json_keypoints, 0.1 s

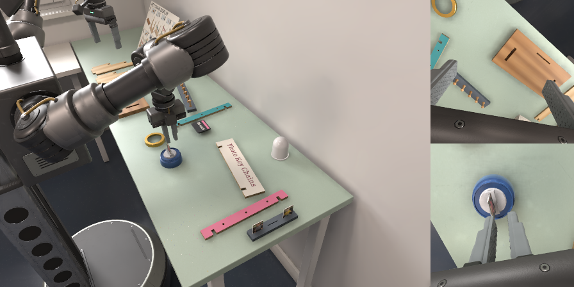R 384 -151 103, 1 0 -100, 100 -7 1, 16. L 340 200 335, 0 0 -100, -36 93 0, 110. Camera 116 -918 710, 38 68 -63, 84 -53 -6
{"right": {"points": [383.1, -150.8, 222.9, 366.2, -149.6, 102.8, 401.9, -152.2, 103.0]}, "left": {"points": [339.9, 199.9, 455.2, 316.2, 261.0, 335.5, 363.4, 139.9, 334.9]}}

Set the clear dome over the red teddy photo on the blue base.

{"right": {"points": [430.5, -180.0, 228.8, 392.4, -177.5, 108.9, 468.1, -182.5, 108.7]}, "left": {"points": [340.3, 199.1, 455.2, 316.6, 260.3, 335.5, 363.7, 139.1, 334.8]}}
